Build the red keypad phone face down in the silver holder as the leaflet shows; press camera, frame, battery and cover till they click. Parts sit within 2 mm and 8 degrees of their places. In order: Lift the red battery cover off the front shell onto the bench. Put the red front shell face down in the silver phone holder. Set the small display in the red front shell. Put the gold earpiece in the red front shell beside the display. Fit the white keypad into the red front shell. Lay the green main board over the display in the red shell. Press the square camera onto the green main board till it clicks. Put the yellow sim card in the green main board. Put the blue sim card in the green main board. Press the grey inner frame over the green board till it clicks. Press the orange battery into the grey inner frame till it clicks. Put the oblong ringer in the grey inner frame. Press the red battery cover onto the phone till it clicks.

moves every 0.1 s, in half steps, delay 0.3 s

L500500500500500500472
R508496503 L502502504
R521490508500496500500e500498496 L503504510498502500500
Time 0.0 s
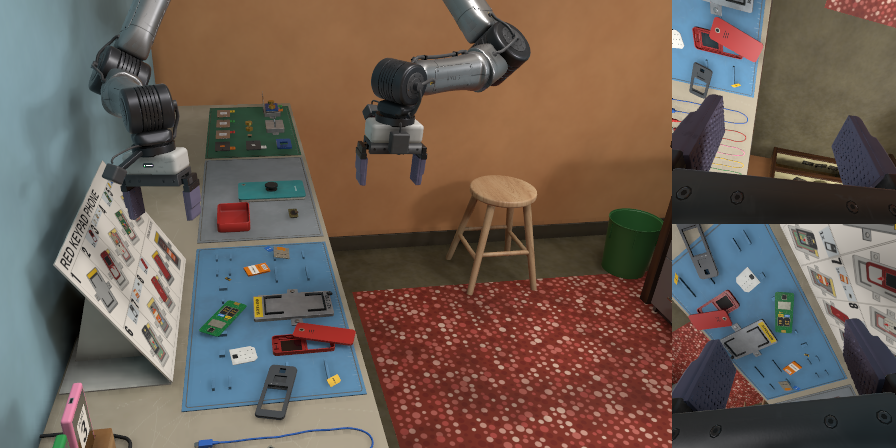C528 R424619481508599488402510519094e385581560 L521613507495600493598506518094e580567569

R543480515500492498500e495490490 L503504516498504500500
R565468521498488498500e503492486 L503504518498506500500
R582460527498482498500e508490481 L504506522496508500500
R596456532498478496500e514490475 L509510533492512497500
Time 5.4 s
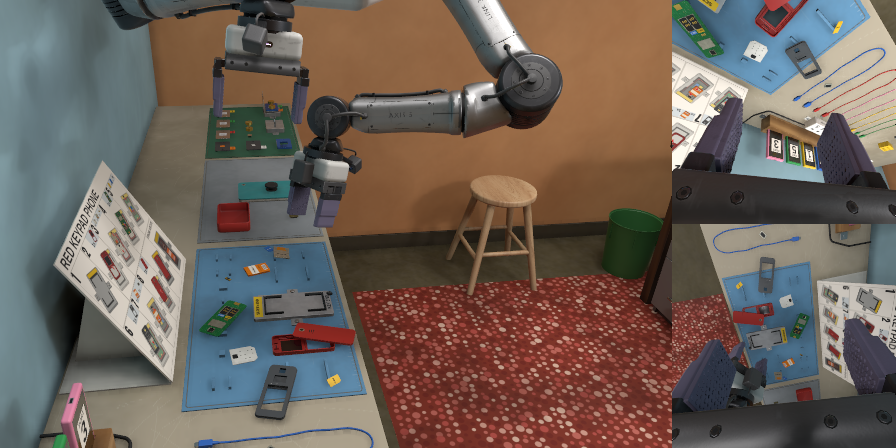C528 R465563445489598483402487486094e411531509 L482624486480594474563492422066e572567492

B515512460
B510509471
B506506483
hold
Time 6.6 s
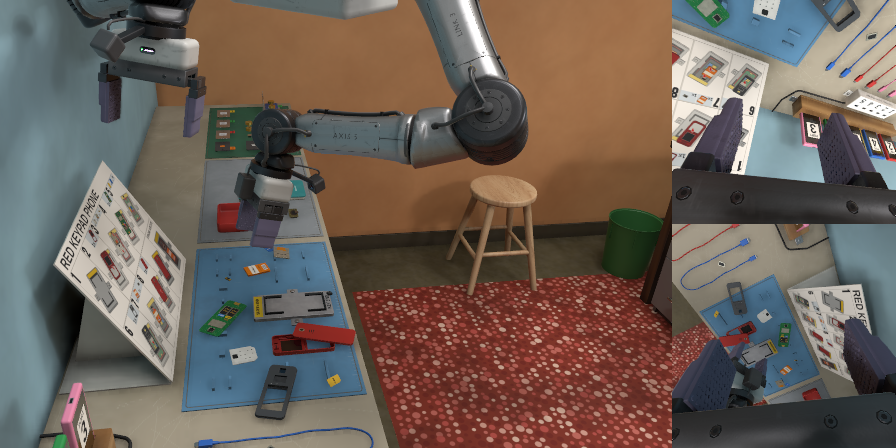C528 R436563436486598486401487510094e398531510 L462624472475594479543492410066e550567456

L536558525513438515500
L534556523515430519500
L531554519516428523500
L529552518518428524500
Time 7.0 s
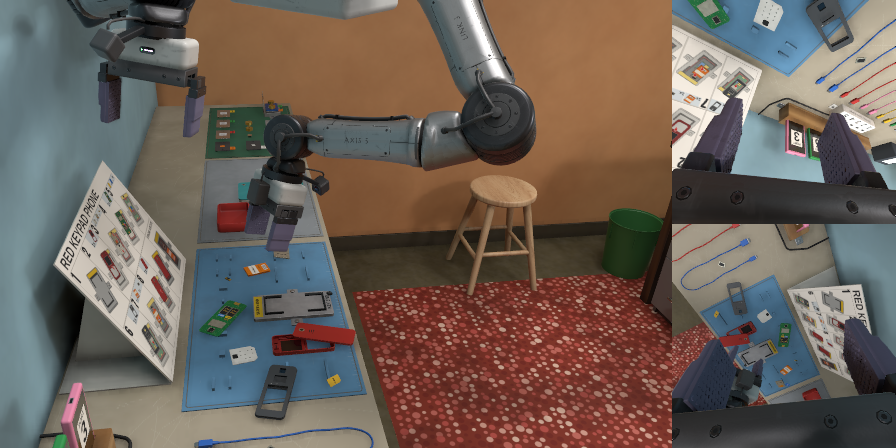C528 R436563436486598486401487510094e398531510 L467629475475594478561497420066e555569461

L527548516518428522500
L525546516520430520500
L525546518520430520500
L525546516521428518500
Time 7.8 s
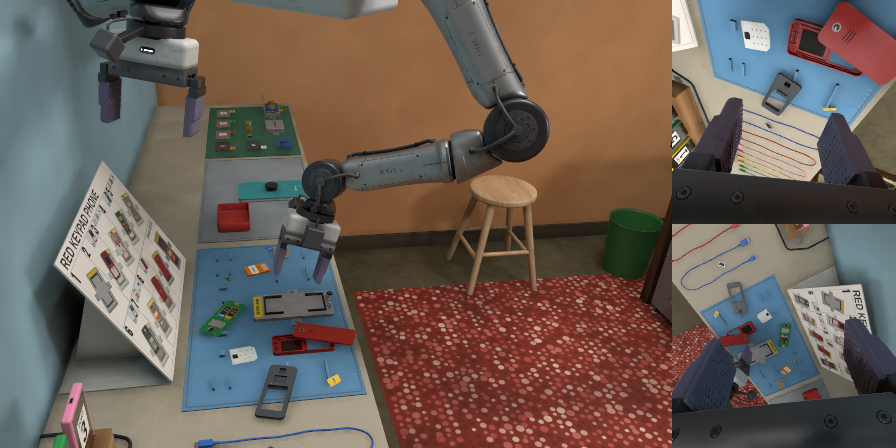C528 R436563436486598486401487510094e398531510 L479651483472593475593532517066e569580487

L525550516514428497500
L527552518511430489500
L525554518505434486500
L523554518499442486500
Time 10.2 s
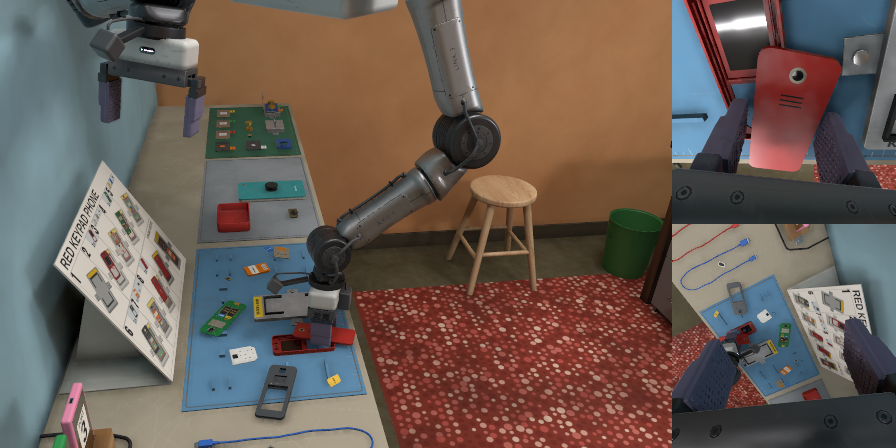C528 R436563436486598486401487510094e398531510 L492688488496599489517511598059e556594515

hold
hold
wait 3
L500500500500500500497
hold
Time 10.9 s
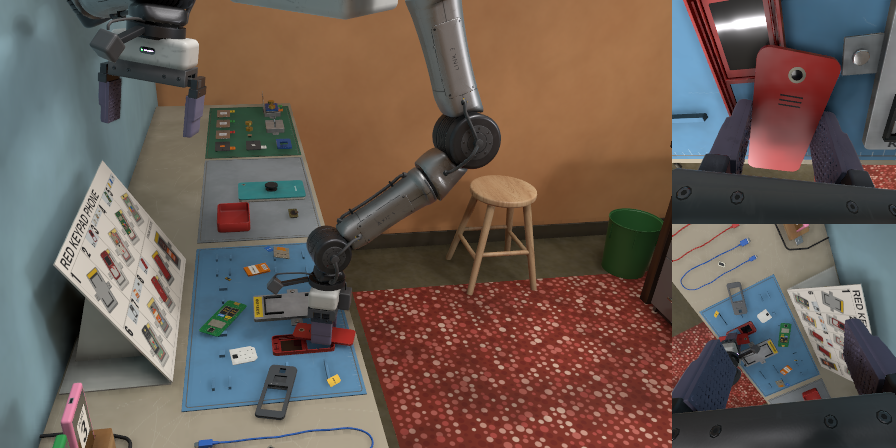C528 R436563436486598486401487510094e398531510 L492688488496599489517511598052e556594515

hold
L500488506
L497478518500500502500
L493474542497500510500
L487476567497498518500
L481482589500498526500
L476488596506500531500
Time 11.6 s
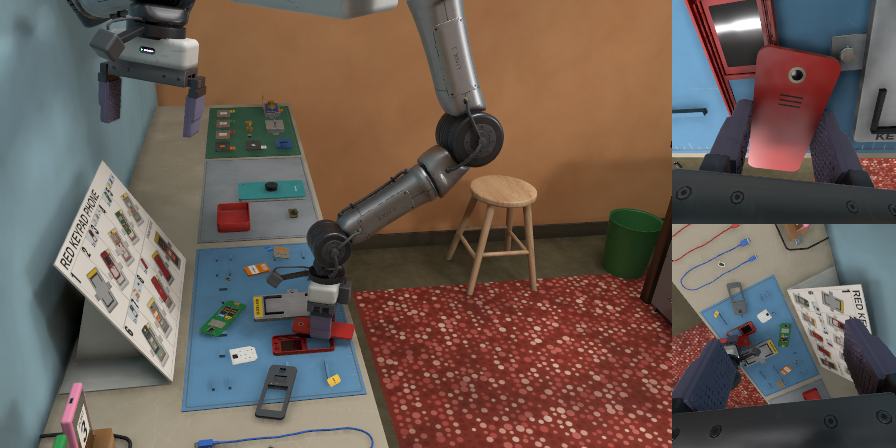C528 R436563436486598486401487510094e398531510 L491685491495599489517512598052e558593516

L476492598512500521500
L476496600517498507500
L472502602517498487500
L474506598512498471500
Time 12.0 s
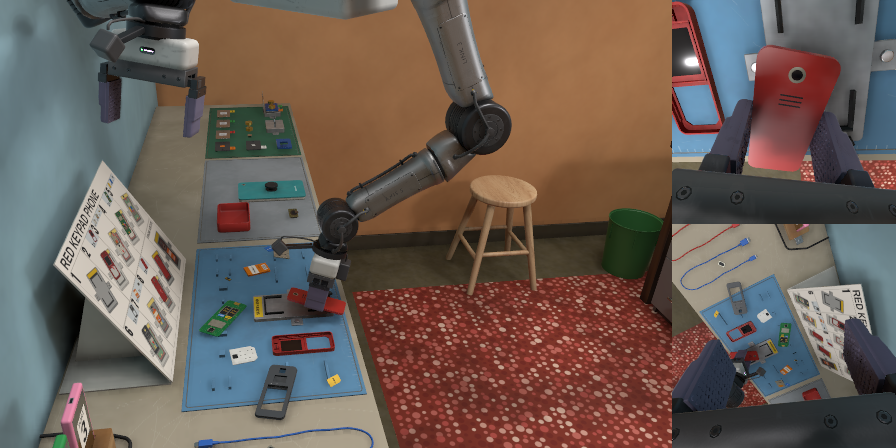C528 R436563436486598487401487510094e398531510 L487681510477597490513513598052e564591527

L477510588507498466500
L482514573500498470500
L488516547499500482500
L494518526499500492500
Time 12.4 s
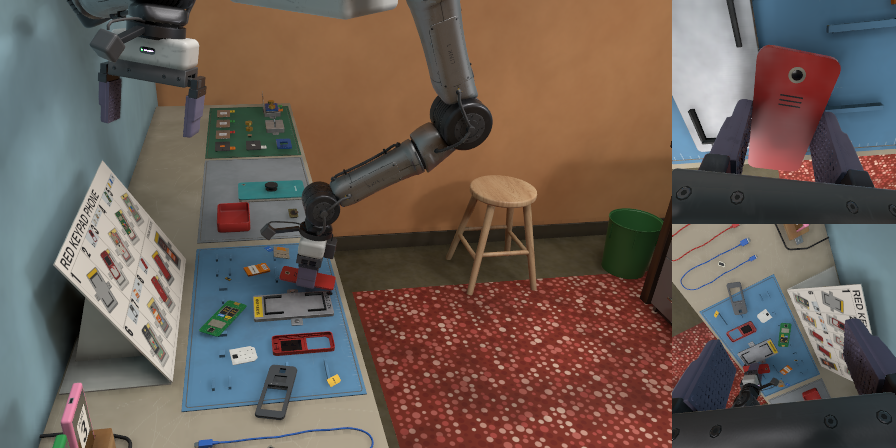C528 R436563436486598487401487510094e398531510 L482682531488599500512501599052e558592538

L501518508
L500516502
L498510498
L498506498500500500505
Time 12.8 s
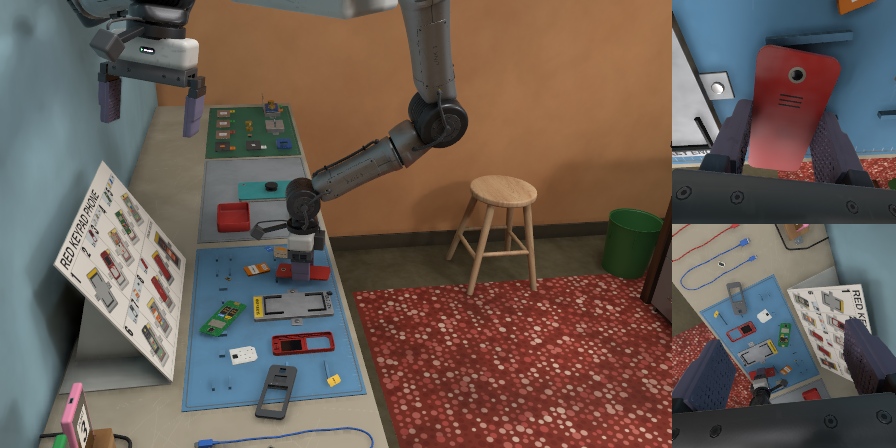C528 R436563436486598486401487510094e398531510 L480685540500600500512500599052e548594546

L500504500
hold
hold
hold
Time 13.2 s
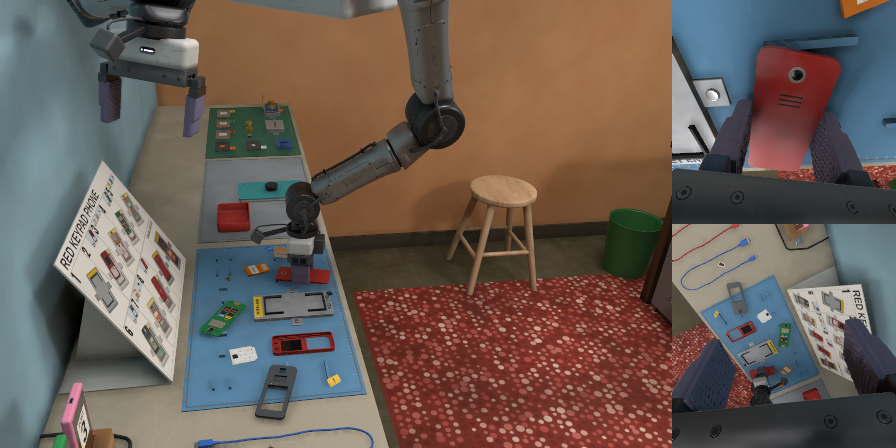C528 R436563436486598486401487510094e398531510 L479687540500600500512500599052e546594545

L500496500
L500490500
L502488500
L500486500
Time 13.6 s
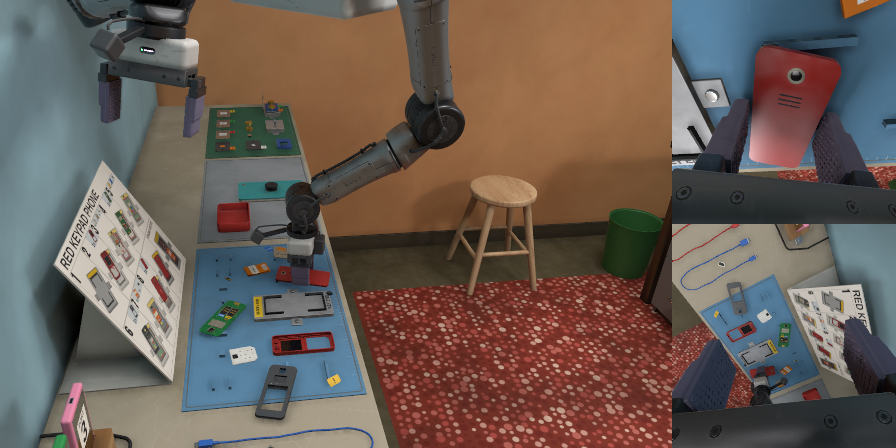C528 R436563436486598486401487510094e398531510 L479687540500600500512500599057e546594545

L500488500
L500492500
hold
L500498500
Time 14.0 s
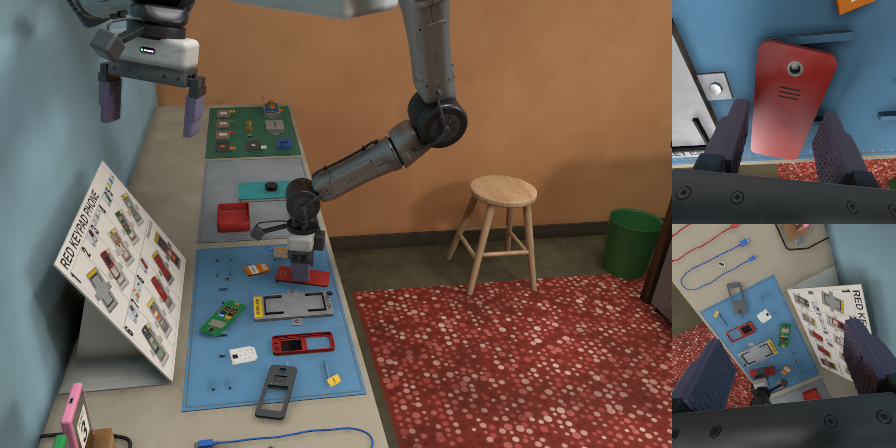C528 R436563436486598486401487510094e398531510 L479685540500600500512500599057e547594546

hold
hold
L500488494500500500508
L501478482502498504500
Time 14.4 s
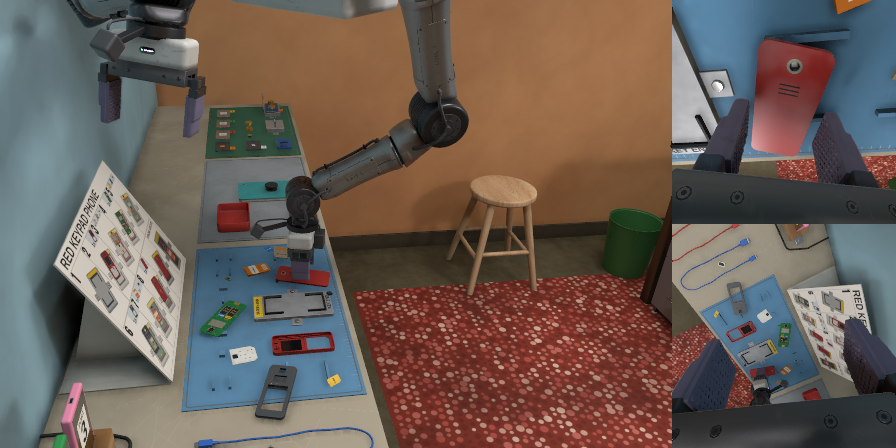C528 R436563436486598486401487510094e398531510 L479684540500600500512500599057e548594546

L502474454501496512500
L502476428502492524500
L501480408497488534500
L504486400493486536500
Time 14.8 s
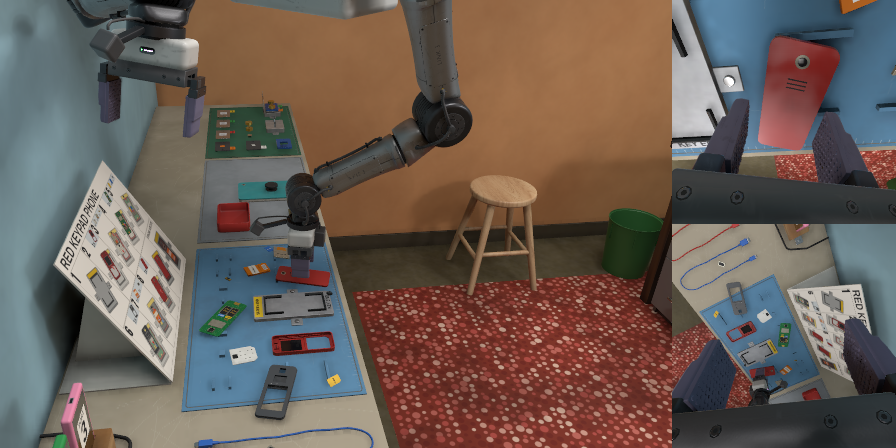C528 R436563436486598486401487510094e398531510 L479681538498600500511500599057e550593546

L504492398488484521500
L502496394486482503500
L500498398489482483500
L502500400493482467500
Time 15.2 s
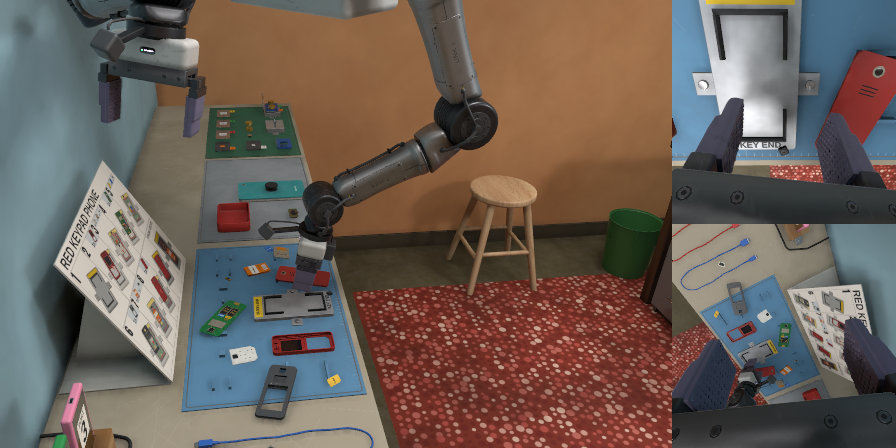C528 R436563436486598486401487510094e398531510 L480677518476597496502504600065e560592537

L500504406497484458500
L501506416502486456500
L501506438502490470500
L501508462503496484500
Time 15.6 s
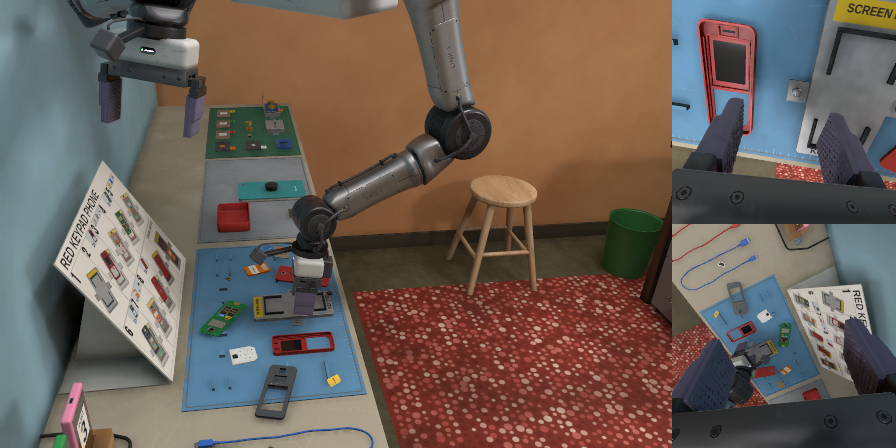C528 R436563436486598486401487510094e398531510 L481677496492599487490512599065e555594529

L503506484
hold
L500500500498500500500
hold
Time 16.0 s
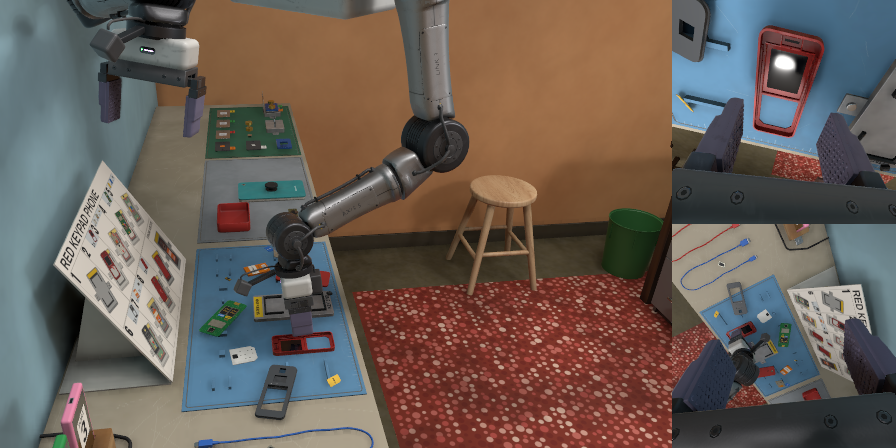C528 R436563436486598486401487510094e398531510 L481678484512599489486512598065e543598521

hold
L502512496506500506494
L504526494511500513500
L505538492515500515500
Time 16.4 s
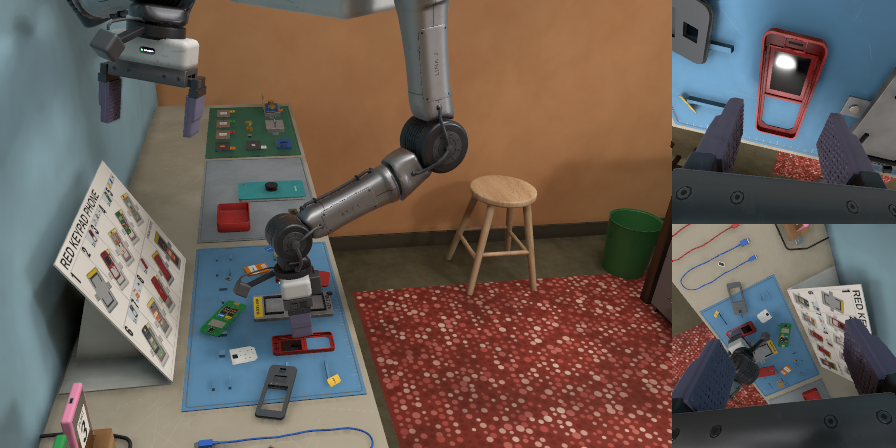C528 R436563436486598486401487510094e398531510 L481678484512599488487513598065e542598520

L502540496517500517500
L500532498511500511500
L502520498
L500510500
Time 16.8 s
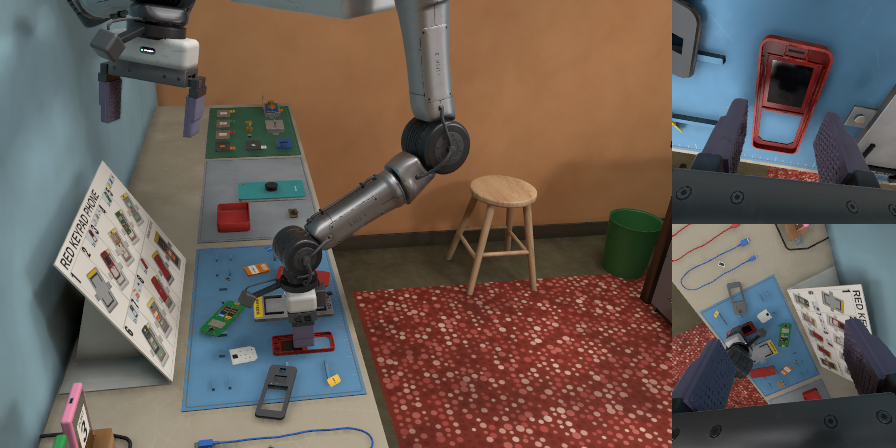C528 R436563436486598486401487510094e398531510 L481685483503600497486503599059e543598518

L500504500
hold
hold
L500500500500500500490
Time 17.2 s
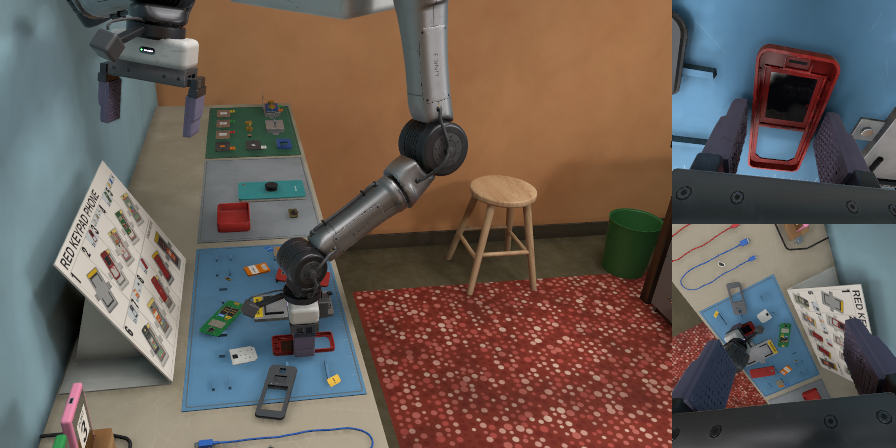C528 R436563436486598486401487510094e398531510 L482689482500600500486500599059e541598516

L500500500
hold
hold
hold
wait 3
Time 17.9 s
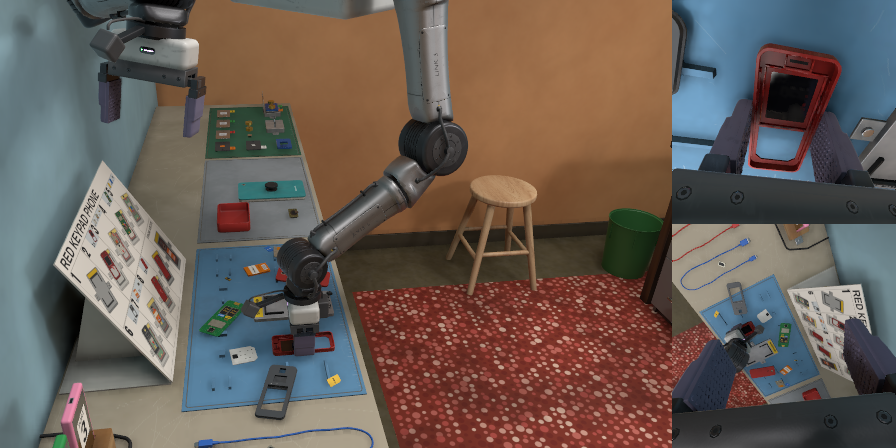C528 R436563436486598486401487510094e398531510 L482689482500600500486500599051e541598516

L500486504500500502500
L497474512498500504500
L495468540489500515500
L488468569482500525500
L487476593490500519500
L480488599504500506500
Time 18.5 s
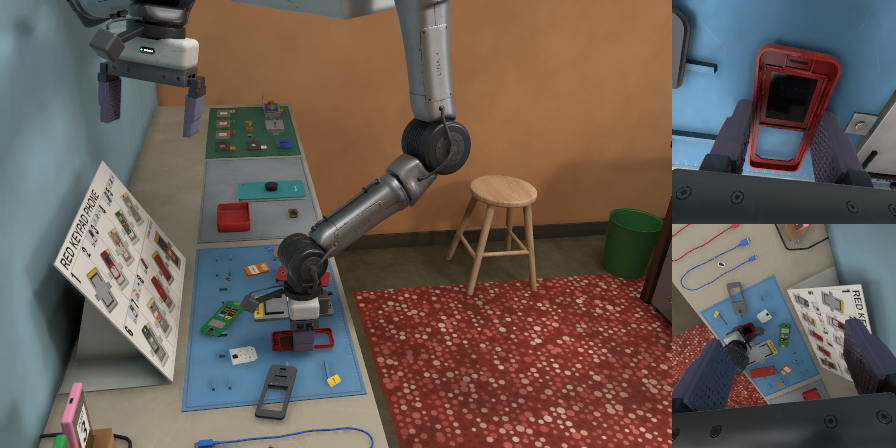C528 R436563436486598486401487510094e398531510 L481686483499600499486500599051e543598517

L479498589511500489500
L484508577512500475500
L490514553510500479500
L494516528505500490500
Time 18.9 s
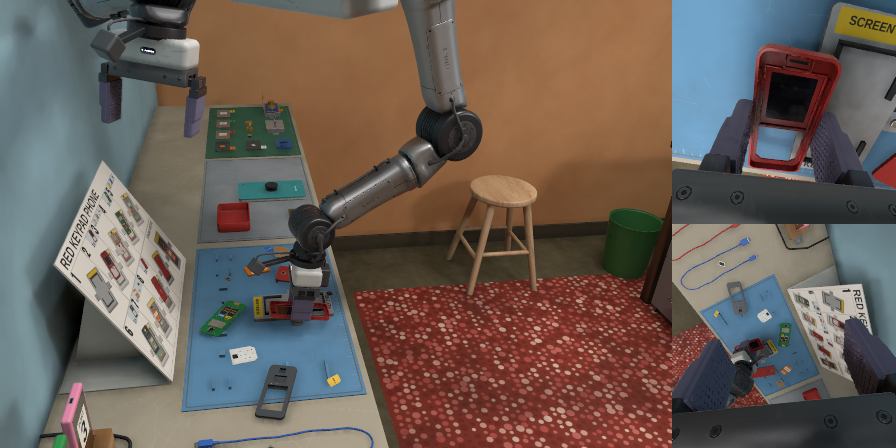C528 R436563436486598487401487510094e398531510 L478681501487599494485504599052e550596532

L501512508
hold
hold
hold
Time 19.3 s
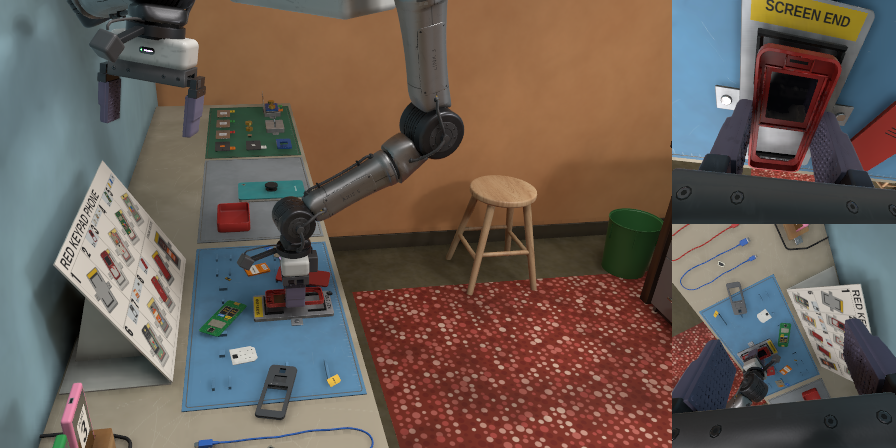C528 R436563436486598487401487510094e398531510 L476683513500600500486500599051e543597537

L500504500
L498508498500500498500
L498510498
L500510500
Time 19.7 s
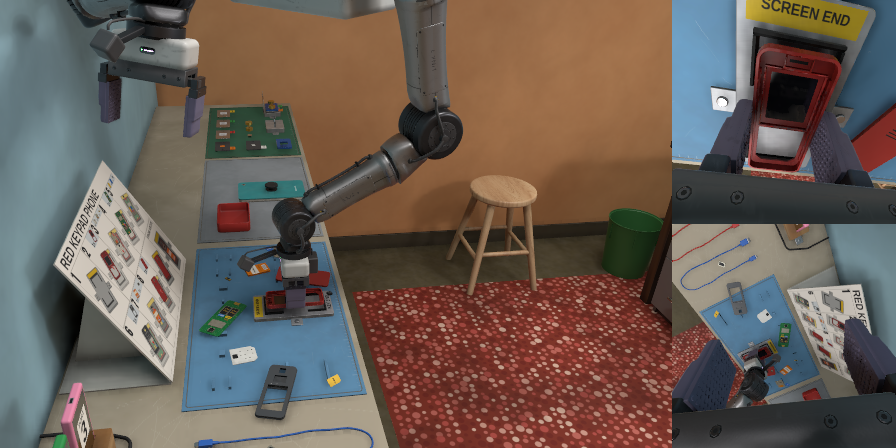C528 R436563436486598486401487510094e398531510 L476684513500600500486500599051e543597537

L502508502
L500506500
hold
L500502500500500500506
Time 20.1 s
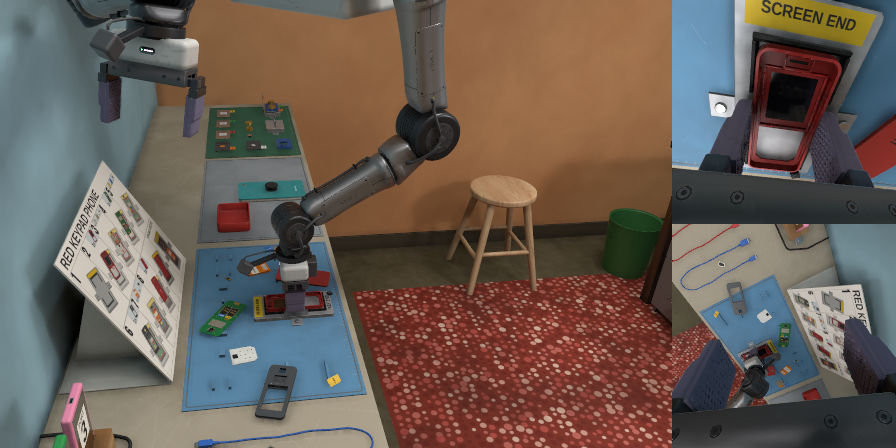C528 R436563436486598486401487510094e398531510 L476686513501600500486500599051e541597536

L500502500
hold
hold
L500498500
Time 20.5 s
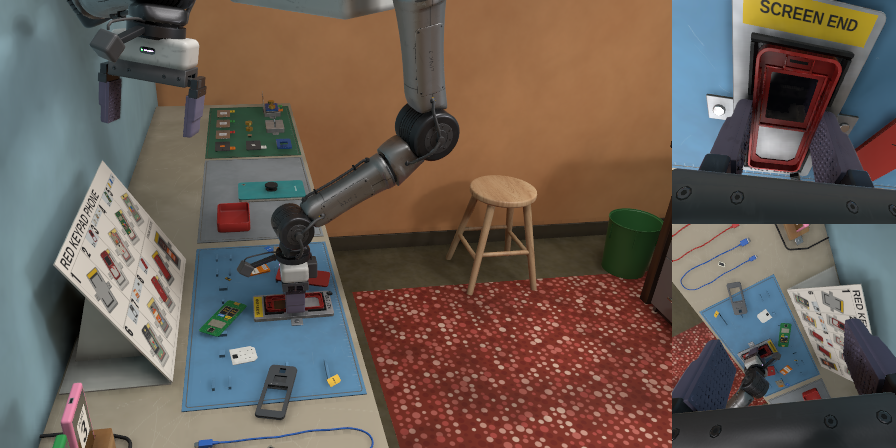C528 R436563436486598486401487510094e398531510 L476687513501600500486500599052e541597536

L500492500
L500488500
L500482500
L500480500
L502482500
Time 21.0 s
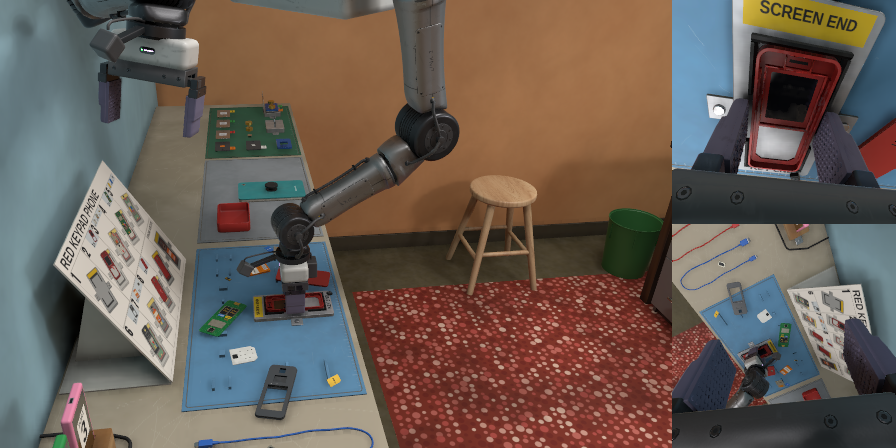C528 R436563436486598486401487510094e398531510 L476686513501600500486500599057e541597536

L500486500
hold
hold
L500500500
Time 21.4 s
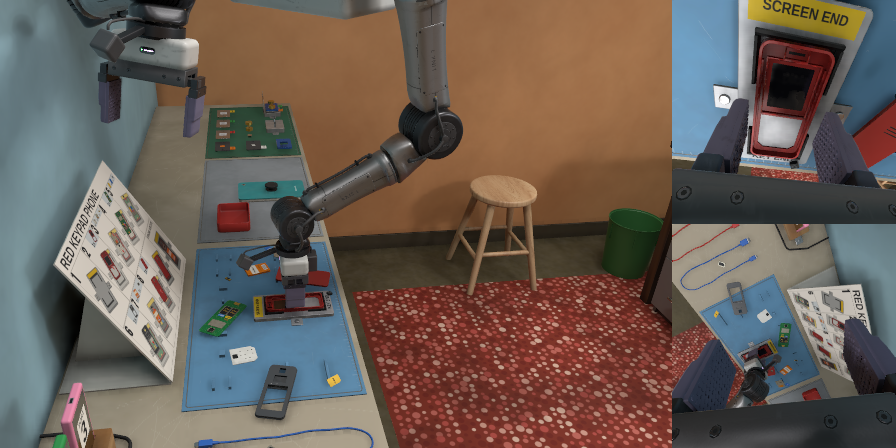C528 R436563436486598486401487510094e398531510 L476682513501600500486500599057e543597537

hold
B499499501
B495495503
B486486508
B476476513
B467467518
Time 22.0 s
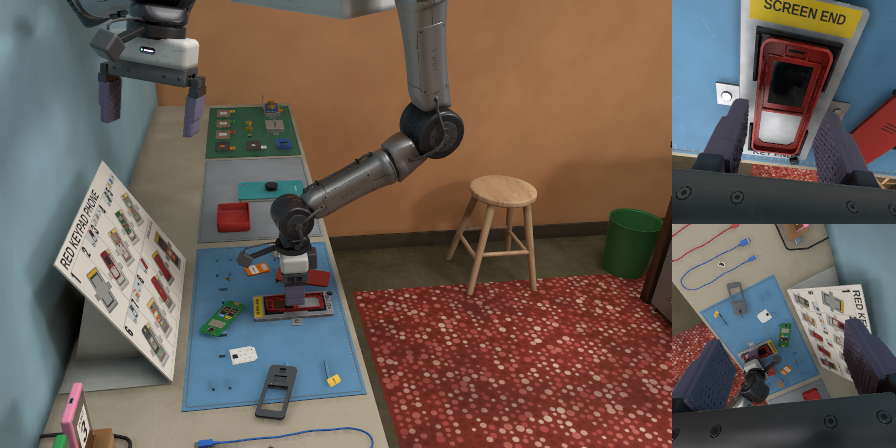C528 R436563436486598486401487510094e398531510 L476681513501600500485500599057e544597537

B461461521
B457458524
B455458524
B456461523
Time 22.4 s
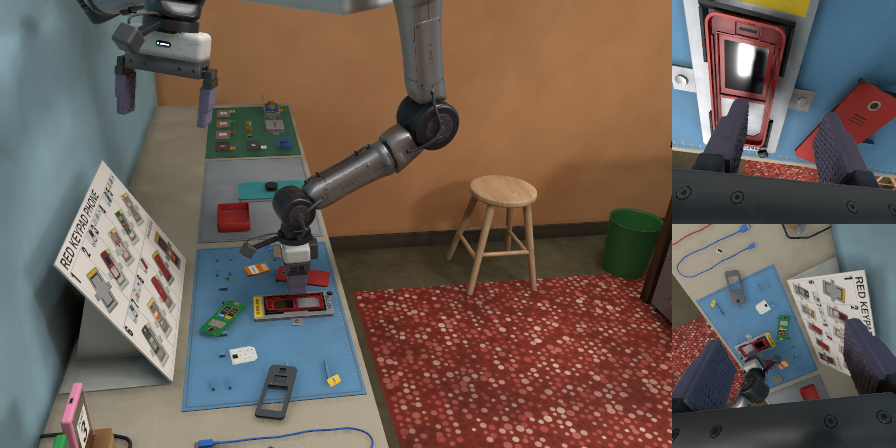C528 R439563447486598486401487506094e399531520 L476681525501600500482500598057e543597552

B460466521
B467472518
B476480513
B487490507
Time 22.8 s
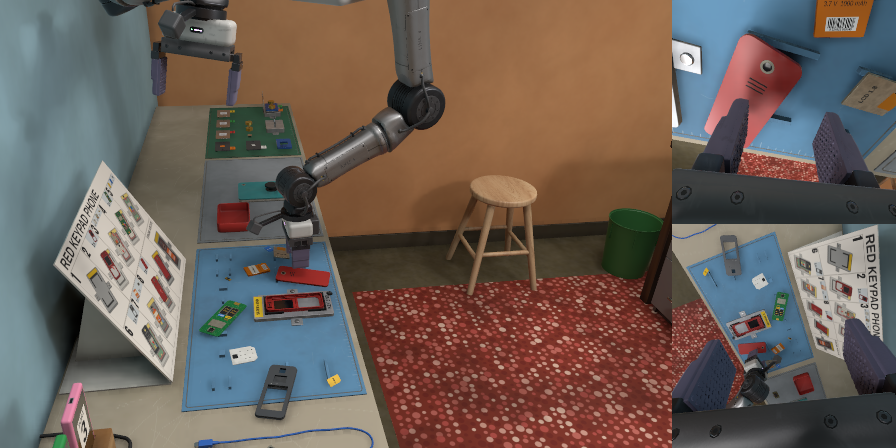C528 R444563471487598485401487499094e399531540 L476681552501600500475500597057e541597582

hold
hold
hold
hold
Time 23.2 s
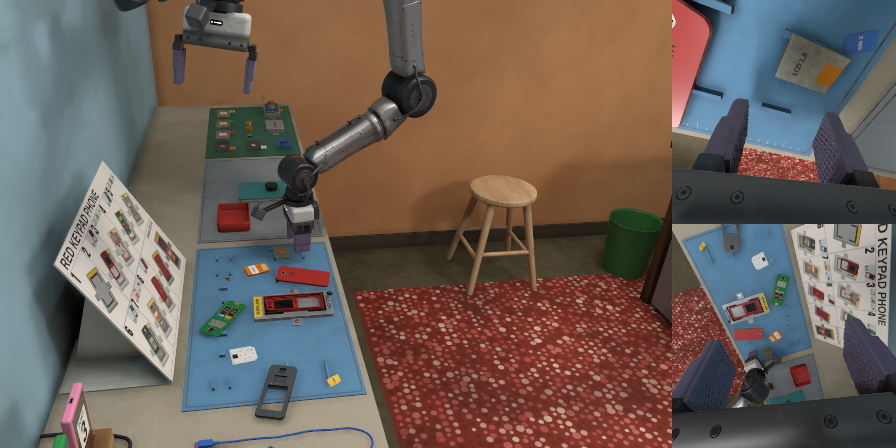C528 R448564484488598485401487495094e400531551 L476681566501600500471500596057e540597599

hold
hold
L496484500500502502504
L490470501498506502500
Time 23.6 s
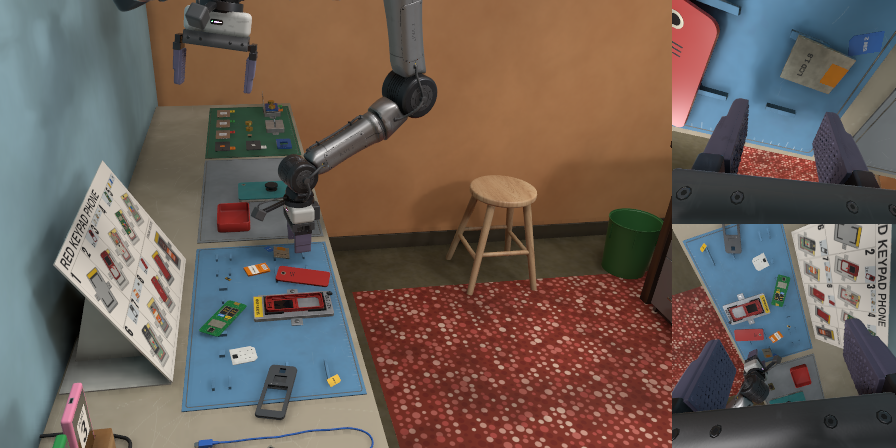C528 R448563483488598484401487495094e400531551 L476681565501600500471500596057e540597599

L463472505496518498500
L439484509494528494500
L441500507497524488500
L467514505499516482500
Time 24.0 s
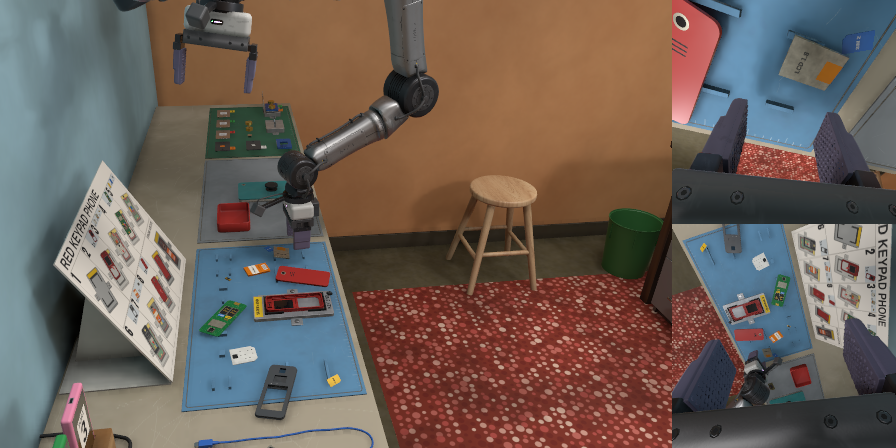C528 R448563483488598484401487495094e400531551 L475678565500600500473500596061e541596599

L488512503501508486500
hold
hold
hold
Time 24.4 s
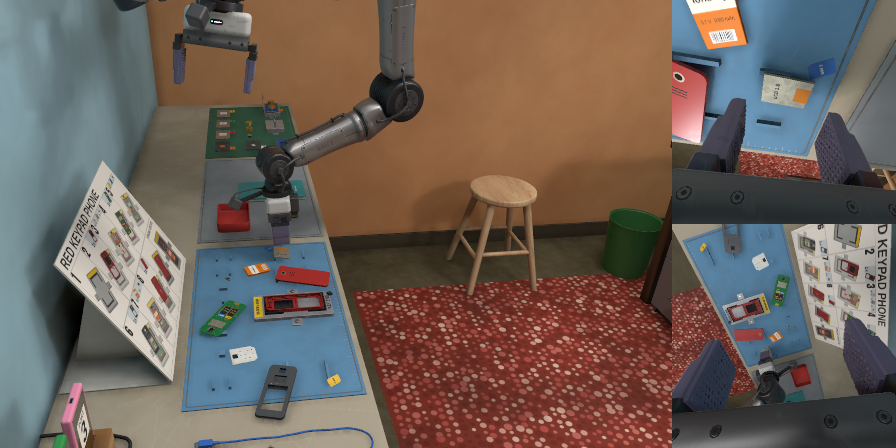C528 R448563484488598484401487495094e400531551 L465678567508600497489504599061e531598596

hold
hold
L502500498
hold
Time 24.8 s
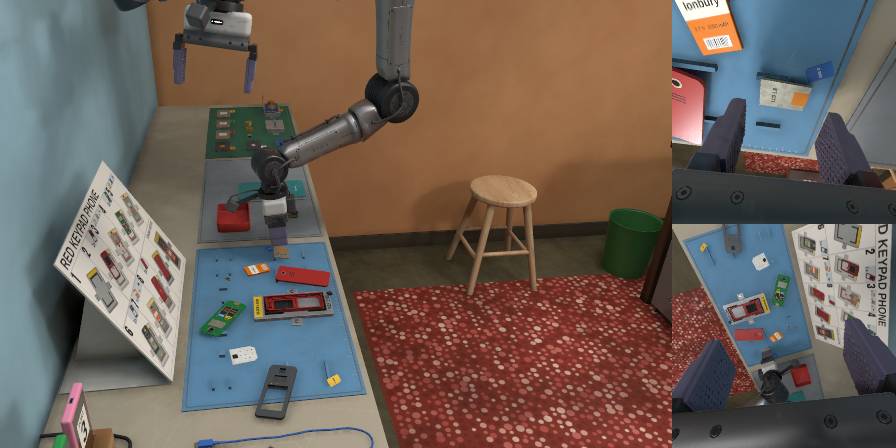C528 R448563483488598484401487495094e400531551 L464678567510599497491504599061e529599596

hold
hold
L502514500499500514494
L504526500500500528500
L506536500501500538500
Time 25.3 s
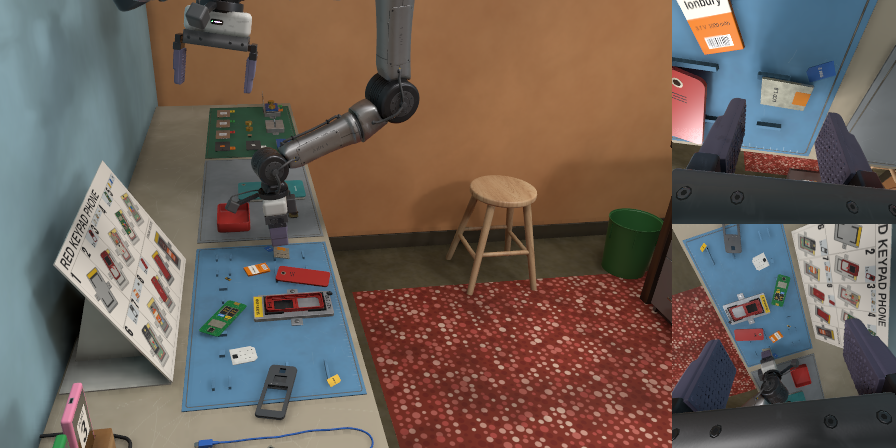C528 R448563483488598484401487495094e400531551 L465678567510599497491504599061e529599595

L500540500501498542500
L498532498500498528500
L500522500
L496512500
